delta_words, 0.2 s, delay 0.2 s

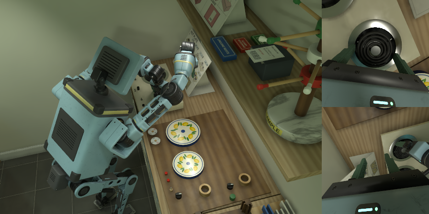R 96 1180 1445, 0 100 1, -97 0 -23, 52. L -69 1334 1472, 12 98 17, 83 -1 -55, 110. Base. Camera 1420, -4 70 71, 100 6 0

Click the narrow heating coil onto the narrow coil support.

R right 0 L up 8 B500500500
